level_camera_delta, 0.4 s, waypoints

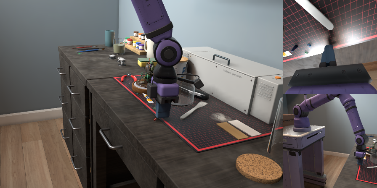R 81 340 737, 1 100 0, 28 0 -96, 0. Camera 358, 2 36 93, 100 -5 0

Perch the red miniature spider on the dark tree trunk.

R498499500500500500502
